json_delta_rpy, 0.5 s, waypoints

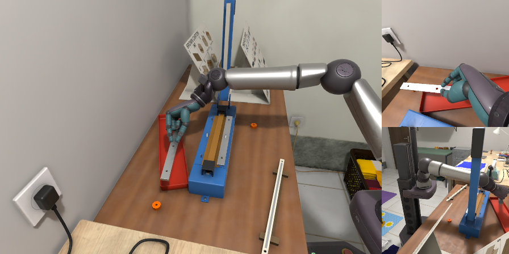R 672 -240 116, 16 69 -70, 97 -25 -3, 0, tips 14 37 124, 17 56 126, 6 44 65, -9 40 58, -20 38 57. Base. Camera 606 360 596, 1 -81 -59, -100 1 -4

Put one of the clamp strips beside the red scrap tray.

{"arm": {"position": {"x": 97.9, "y": 56.7, "z": -61.7}, "rotation": {"roll": 0.1, "pitch": -0.4, "yaw": -0.5}, "thumb": {"thumb_x": 2.7, "thumb_y": 13.3, "thumb_z": -4.6}, "index": {"index_x": 1.2, "index_y": -12.7, "index_z": -4.5}, "middle": {"middle_x": 0.0, "middle_y": 0.0, "middle_z": -0.1}, "ring": {"ring_x": -0.2, "ring_y": 0.2, "ring_z": -0.5}, "little": {"little_x": 0.7, "little_y": -0.1, "little_z": 0.3}}, "base": {"forward": -0.1, "left": 0.2, "turn_left": 0.0}}
